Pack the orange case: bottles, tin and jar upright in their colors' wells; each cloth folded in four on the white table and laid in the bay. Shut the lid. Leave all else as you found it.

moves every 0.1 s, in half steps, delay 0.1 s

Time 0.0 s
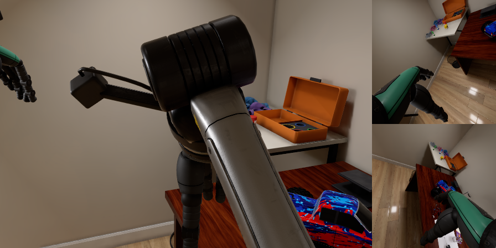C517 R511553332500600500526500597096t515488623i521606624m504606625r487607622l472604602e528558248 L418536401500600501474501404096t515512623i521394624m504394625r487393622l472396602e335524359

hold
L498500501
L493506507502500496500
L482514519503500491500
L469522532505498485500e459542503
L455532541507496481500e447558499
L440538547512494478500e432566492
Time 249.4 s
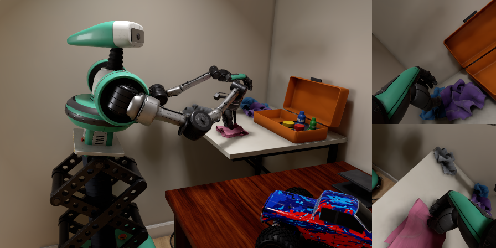C517 R554617618510599492467510594011t515528625i521554626m504555625r488558621l472555609e514590535 L587585680552583520422555471031t515476625i521431625m504431625r488430622l472429609e464589660

Ri500494498m500495500r500496500l500495500
Rm500494499r500495500l500496500
Rt500509498i500497499m500498499r500492500
Rt501515497i500496499m500498499
Rt501517496i500495498m500498498
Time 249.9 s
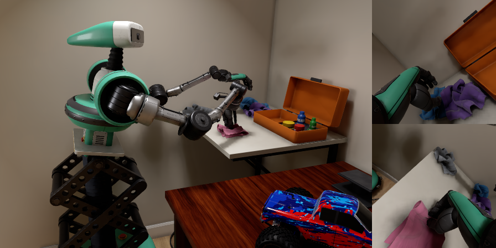C517 R554617618510599492467510594006t515527625i521547625m504549625r488549622l472549609e514590535 L587585680552583520422555471031t515476625i521431625m504431625r488431622l472429609e464589660

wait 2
Rt501515496m501497499
R501500497501498502500
R502490496
R505478492504500502500
R504466488506502501500
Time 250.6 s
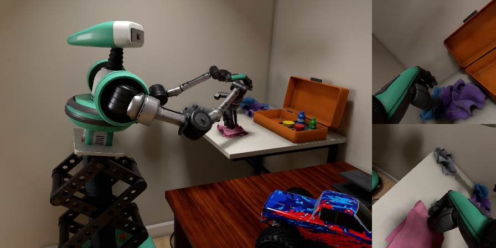C517 R554615618509599493467510594003t515531625i522548625m504550626r488547622l472549609e515589535 L587585680552583520422555471031t515476625i521431625m504431625r488430622l472429609e464589660

R505454482507504500500
R507444478509508499500
R511440473511512498500
R513442472511514498500
R512450478509516496500
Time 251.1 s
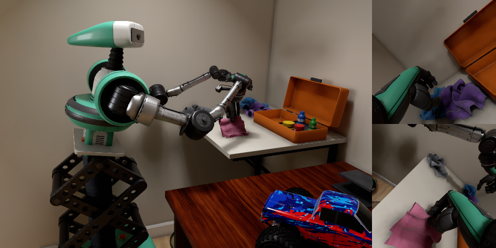C517 R556603613509600500472503596003t515531625i522548625m504550626r488547622l472549609e516588530 L587585680552583520422555471031t515476625i521431625m504431625r488430622l472429609e464589660

R508458487509516496500
R507466493508518495500
R506470498508520495500
R506474498509520492500
R506476498509522492500
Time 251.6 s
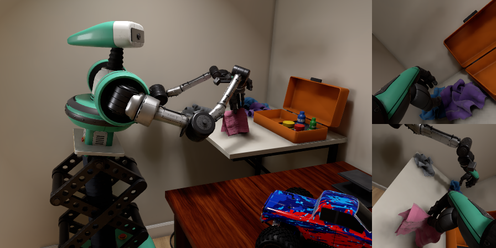C517 R559592610514599507490495599003t515531625i522548625m504550626r488547622l472549609e517589524 L587585680552583520422555471031t515476625i521431625m504431625r488431622l472429609e464589660

R506478498509522492500
R507478500509520492500
R508480502509520492500
R507482503510522493500
R506484501510522493500
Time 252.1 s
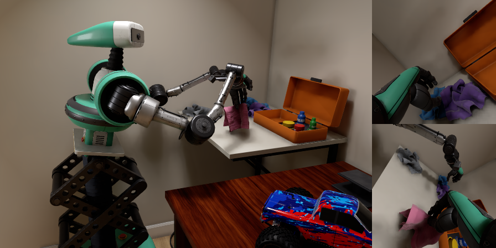C517 R561586610523597511507487599003t514531625i522548625m504550626r488547622l472549609e516590522 L587585680552583520422555471031t515476625i521431625m504431625r488430622l472429609e464589660

R508486502509522492500
R508486502507520493500
R509488503509520492500
R509488503510522493500
R508490505511522495500
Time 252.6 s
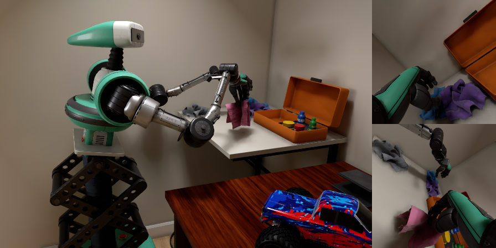C517 R564582611532594514527476593003t514531625i522548625m504550626r488547622l472549609e515593520 L587585680552583520422555471031t515476625i521431625m504431625r488430622l472429609e464589660

R509488506513520494500
R509490506514520496500
R510490508514520496500
R510490508511520495500
R511490510511520495500
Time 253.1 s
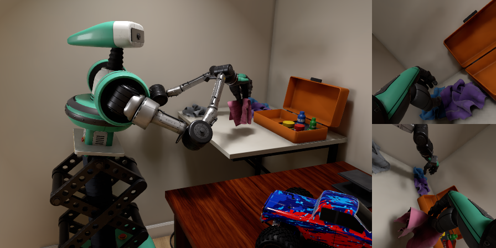C517 R567580612538591519542465584003t513531625i522548625m504550626r488547622l472549609e514595520 L587585680552583520422555471031t515476625i521431625m504431625r488430622l472429609e464589660

R512492511514520496500
R510492512514520496500
R510492512511520495500
R510494512511520495500
R512496514513520494500
